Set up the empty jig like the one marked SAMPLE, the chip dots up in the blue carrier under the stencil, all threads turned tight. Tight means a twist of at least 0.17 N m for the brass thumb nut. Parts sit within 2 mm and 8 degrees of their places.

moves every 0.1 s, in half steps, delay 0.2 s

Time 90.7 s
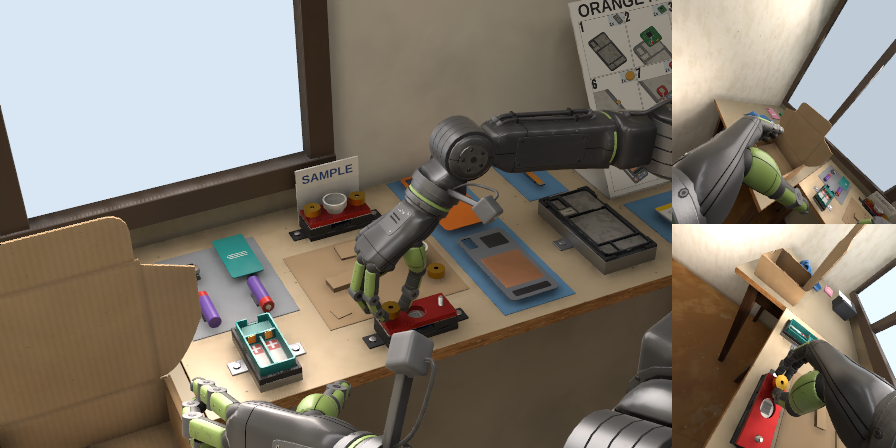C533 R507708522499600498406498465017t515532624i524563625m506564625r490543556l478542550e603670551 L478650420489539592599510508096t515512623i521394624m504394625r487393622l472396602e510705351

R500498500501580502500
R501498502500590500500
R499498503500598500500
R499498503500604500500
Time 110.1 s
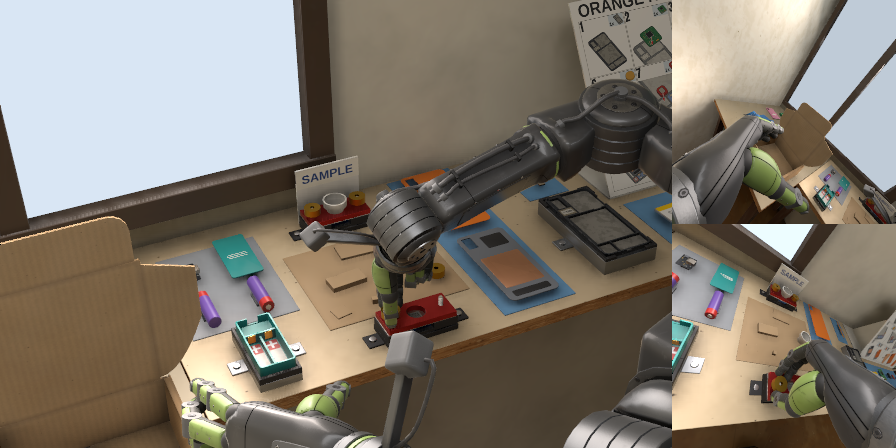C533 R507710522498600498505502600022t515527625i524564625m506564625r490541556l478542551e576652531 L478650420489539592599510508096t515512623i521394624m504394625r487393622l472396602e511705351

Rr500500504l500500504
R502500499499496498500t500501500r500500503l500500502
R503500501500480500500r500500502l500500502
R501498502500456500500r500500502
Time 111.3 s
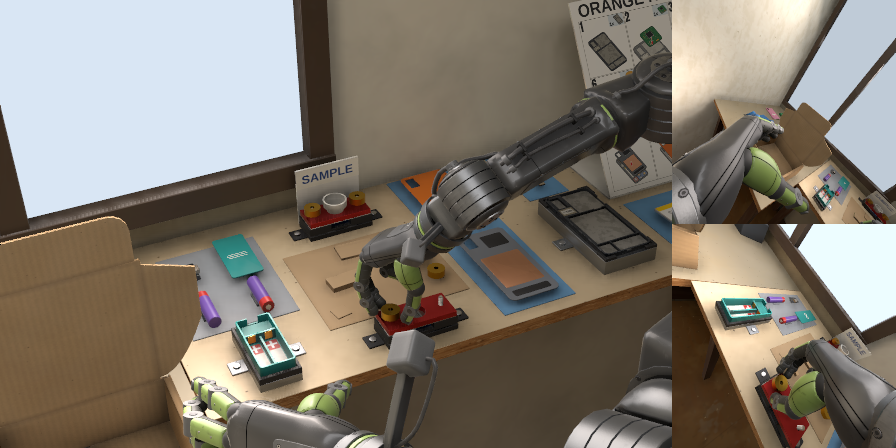C533 R507709522500600498409501541029t515525625i524569625m506569625r490540566l478540559e600652549 L478650420489539592599510508096t515512623i521394624m504394625r487393622l472396602e511705351

R501498502498422501500
R500498500501424502500
R500500500501422502500e487556498
R500498500500420500500e468574488
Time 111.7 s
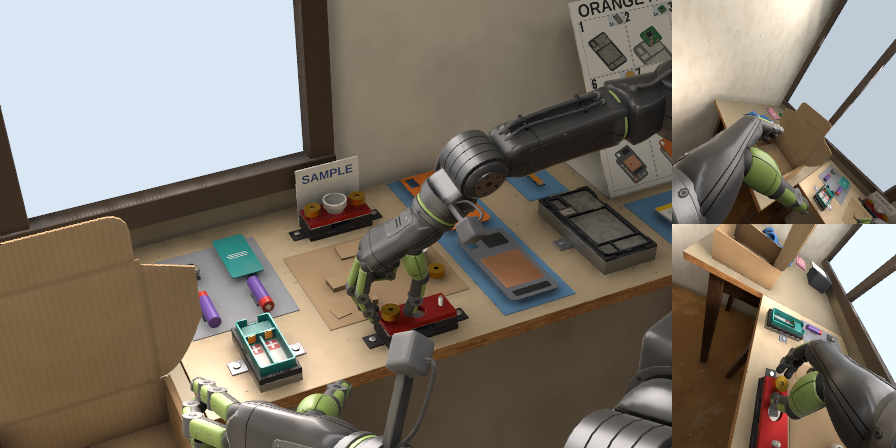C533 R507709522499600498401499489029t515525625i524569625m506569625r490540566l479539560e603656551 L478650420489539592599510508096t515512623i521394624m504394625r487393622l472396602e511705351

R503500501500412500500
R503500501501404502500t500503500i500498500m500498500
R502498499501400502500t500506500i500495500m500495500
R502498499501396502500
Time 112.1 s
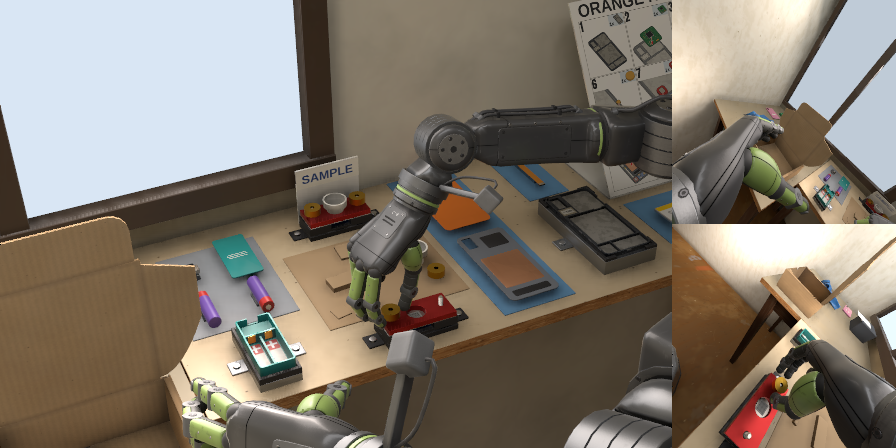C533 R507709522499600498430498429029t515525625i524569625m506569625r490540566l479539560e594670547 L478650420489539591599510508096t515512623i521394624m504394625r487393622l472396602e511705351

R502498499500406500500t500501500i500495500m500495500
R502498499500426500500t500503499i499500500m500500499e420472428
R502498499503468501500t500509497i499498499m500499499r500500498l500501498
R503498501503516501500t500516495i499496498m500496498r500500497l500500497
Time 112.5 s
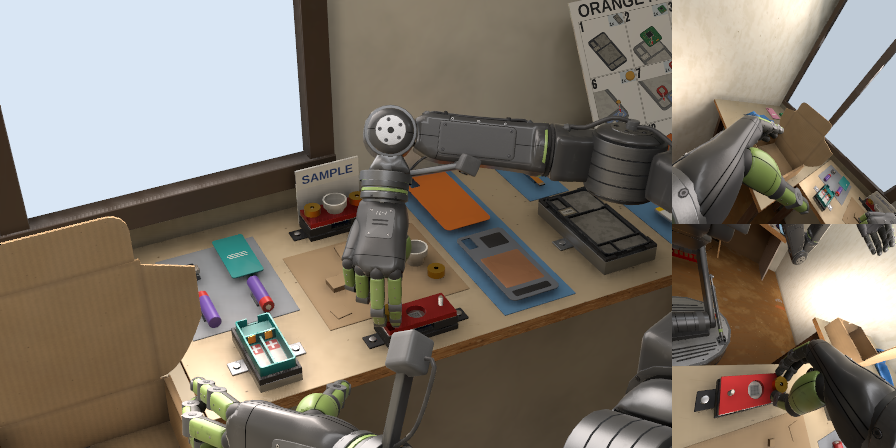C533 R507709522499600497492497400022t516527625i524563625m506563625r490540566l479539560e576668533 L478650420489539591599510508096t515512623i521394624m504394625r487393622l472396602e511705351

R503498503502558499500t501519494i499494498m500494498r500500497l501500497
R502498499502588499500r500500497l501500497e584512571
R502496499502602499500i499494498r500500497
R502496499500602500500r500500497l500500498e587484555
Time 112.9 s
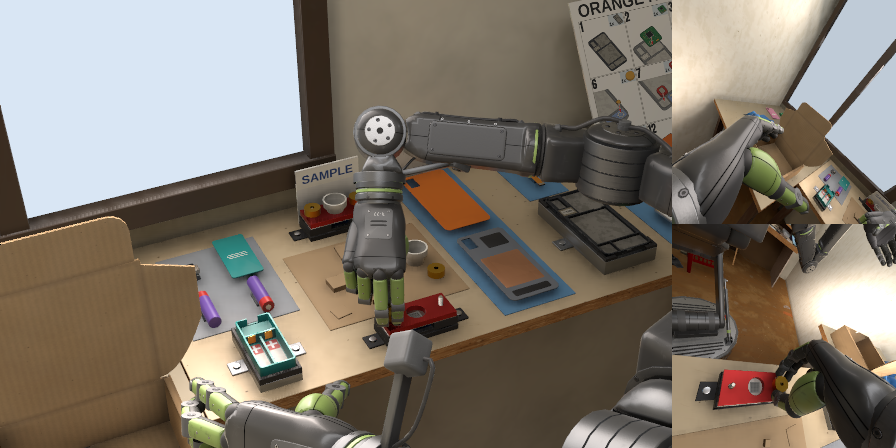C533 R507709522499600498473498404018t515530624i523562624m506562624r490540563l479539557e586669542 L478650421489539591599510508096t515512623i521394624m504394625r487393622l472396602e511705351

R502498499500598500500r500500497l500500498
R502496499501590502500l500501498
R502496499501582502500t502516496m499494498r500501497l500501498
R500496500498578501500
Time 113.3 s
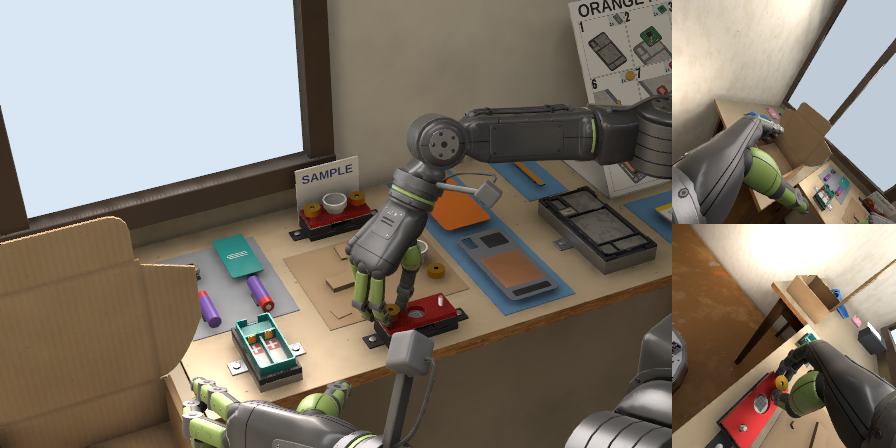C533 R507709522500600498416499446017t515530624i523562624m506563624r490540559l479539554e601664551 L478650420489539592599510508096t515512623i521394624m504394625r487393622l472396602e510705351

R500496500498578501500e499448496
R501496502500578500500t503516495m500494498r499501499l500501499
R501498502502582499500
R501498502502590499500e460468476
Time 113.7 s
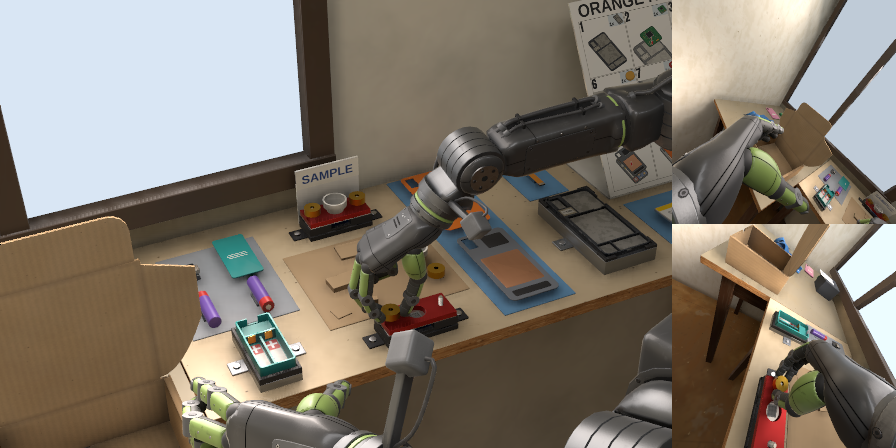C533 R507709522499600497400499501017t515530624i523562624m505563624r490541557l479540552e603655551 L478650420489539592599510508096t515512623i521394624m504394625r487393622l472396602e511705351

R501496502502598499500r500502499l500501499
R501496502502604499500
R501496504502610499500e420488445
R501496504502612499500
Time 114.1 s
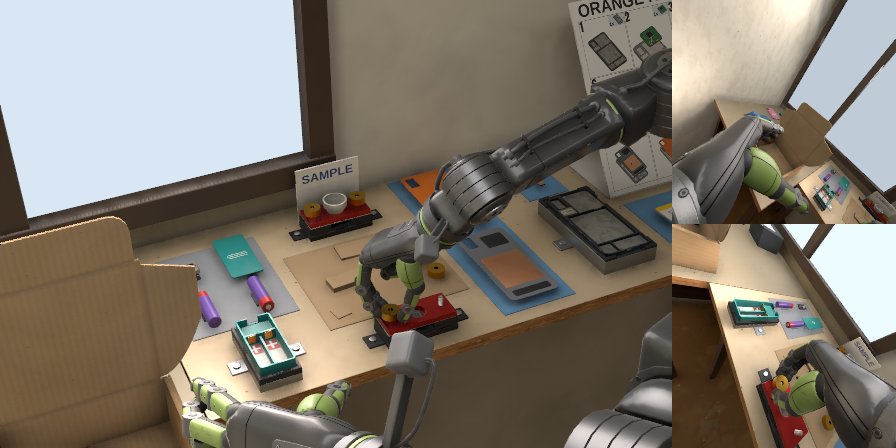C533 R507710521499600497422501562017t516531624i523563624m506563624r490542556l478542551e592650545 L478650420489539592599510508096t515512623i521394624m504394625r487393622l472396602e511705351

R503496503501604497500t501509497i499496499m500496498
R503496503501582497500t500502500i500499500m500499500
R503498503501548497500t500499500i500502500m500502500
R503498503502498499500t500497500i500504500m500504500
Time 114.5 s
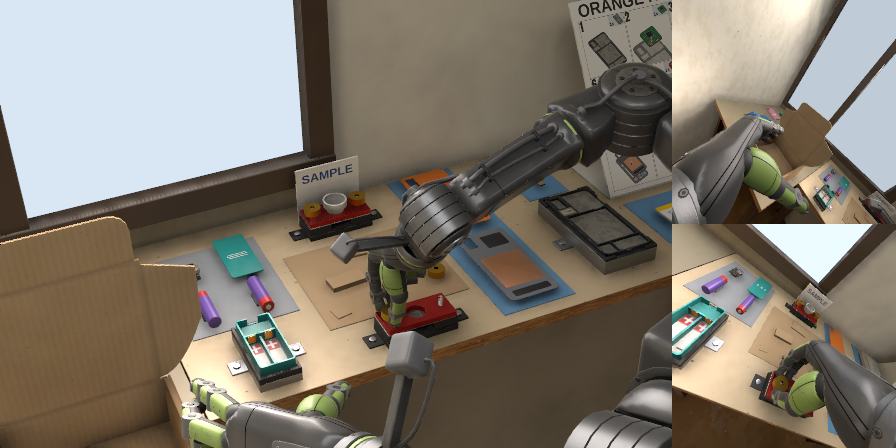C533 R507710521498600497479502598017t516530624i523563624m506563624r490543556l478542551e580650536 L478650420489539592599510508096t515512623i521394624m504394625r487393622l472396602e511705351

R503498501500454500500m500504500
R503498501500418500500i500501500e553504549
R503498501500398500500t500498500r500499501l500499501
R503500501500390500500i500501500m500501500r500498504l500498504
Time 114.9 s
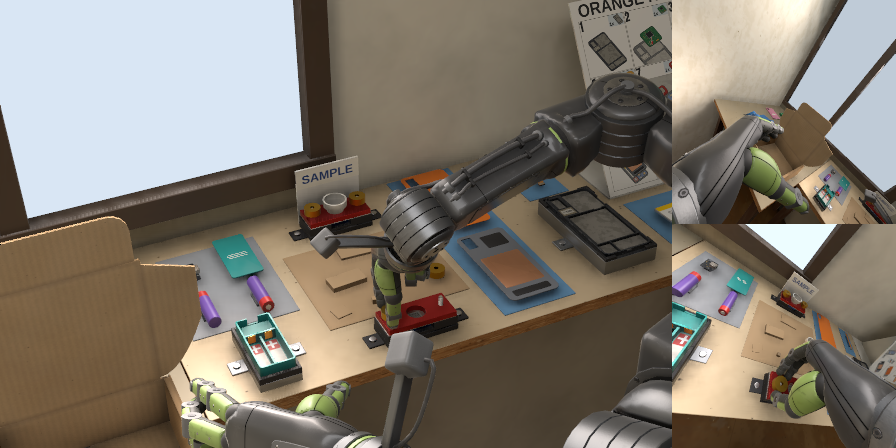C533 R507710522499600498484502599024t516527624i523566625m506566624r490543556l478542551e579651535 L478650420489539592599510508096t515512623i521394624m504394625r487393622l472396602e511705351

R502498499498390501500l500499503
R501498497499394503500i500502501m501501501r500499506l501499505e569512540
R500498500499402503500r500499505
R500498500501408502500r500499504l500500503
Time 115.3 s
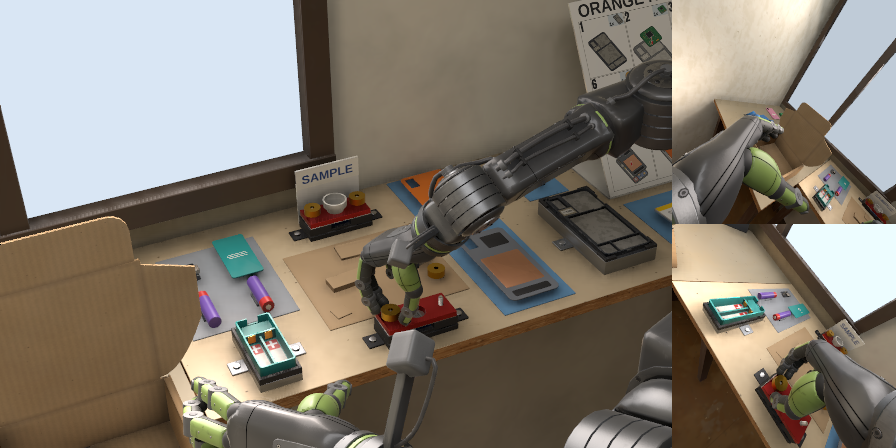C533 R507709522500600498414501551027t516525624i523567625m506568625r490541560l478540554e598654549 L478650420489539592599510508096t515512623i521394624m504394625r487393622l472396602e511705351

R500498500498416501500t499499500r500500502l500500502
R500500500498422501500r500500502
R501500502499422503500
R501498502501420502500l501500501
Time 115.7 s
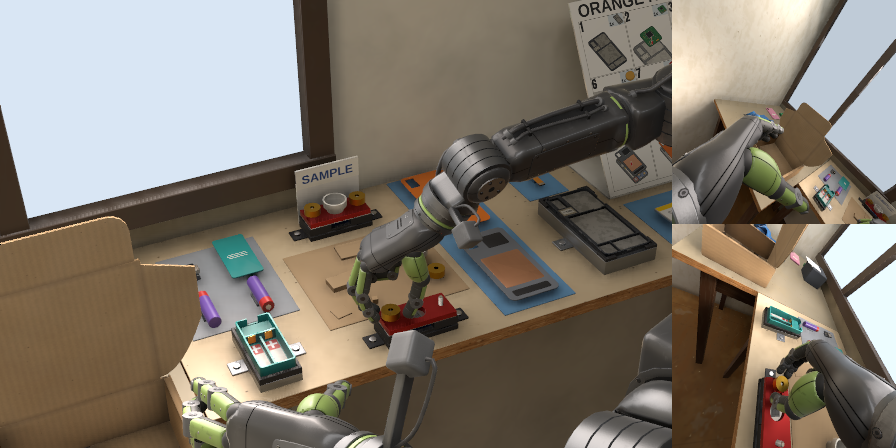C533 R507709521499600498400499495028t515525624i523569626m507569626r490540564l478540558e603658551 L478650420489539592599510508096t515512623i521394624m504394625r487393622l472396602e510705351

R501498502500414500500e461562480
R502498499500404500500l500499501
R502502499501396502500t500505500i500495500m500494500l500499501
R502498499501394502500
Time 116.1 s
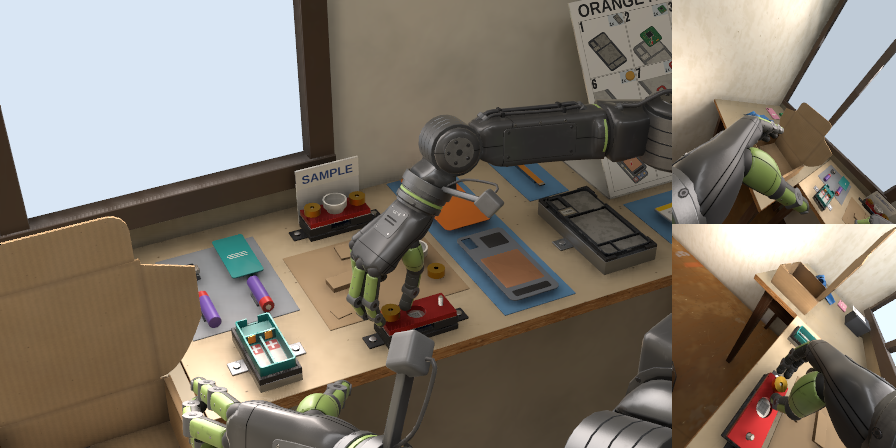C533 R507709522499600497425498434029t515524624i523569626m507569626r490540566l479540559e595671548 L478650420489539592599510508096t515512623i521394624m504394625r487393622l472396602e511705351

R502498499501402502500t500505500i500494500m500494500
R503496501501420502500t500502499i500499499m500499499e419470431
R503496501502454499500t500508498i500497499m499498498r500500498l500501498
R503496501502502499500t500515496i499495498m499495497r500500497l501500497
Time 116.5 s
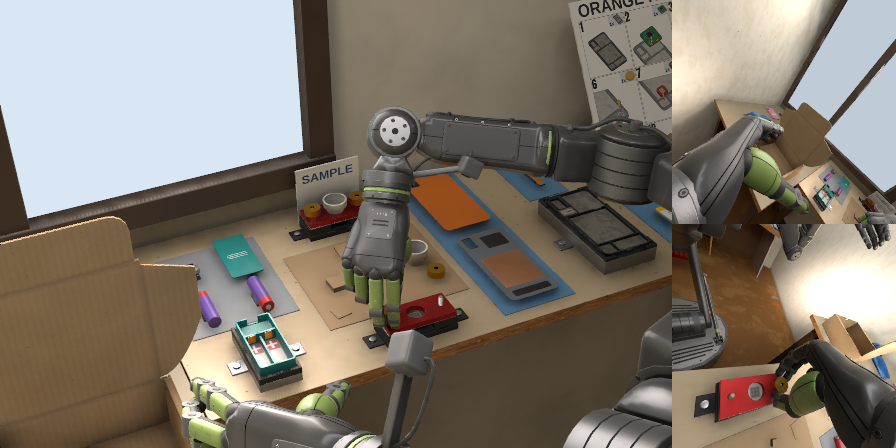C533 R507709522499600497481497402021t515527625i523563626m507563626r490540566l479539560e581670538 L478650420489539591599510508096t515512623i521394624m504394625r487393622l472396602e511705351

R503498501502546499500t501517495i499494498m500494497r500500497l501500497
R503498501503580501500t501518495i499494498m500494498r500500497l501501497e580512572
R500498500502598499500m500493498r500500497l501500498
R500498500500604500500r500500497l500500498
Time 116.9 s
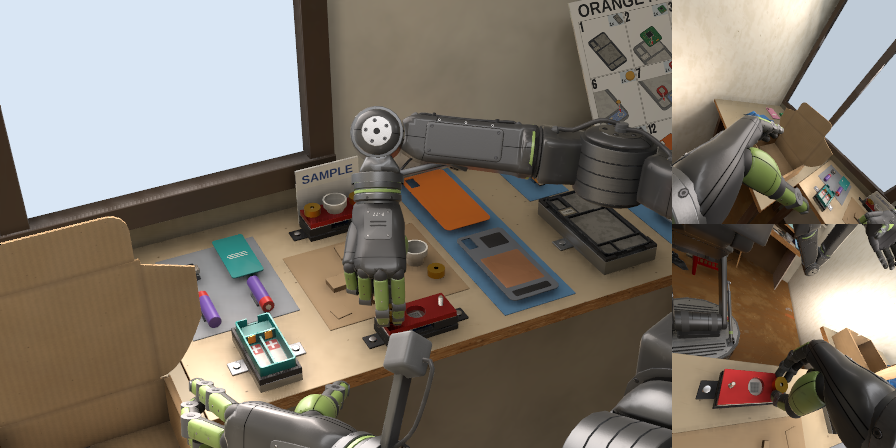C533 R507709522499600497478497402018t515529624i523561624m506562624r490540563l479539557e585669541 L478650420489539591599510508096t515512623i521394624m504394625r487393622l472396602e511705351

R500498500500600500500r500500497l500500498e576482544
R503498501500592500500l500500498
R503498501500586500500
R503498501500582500500r500501498l500501498
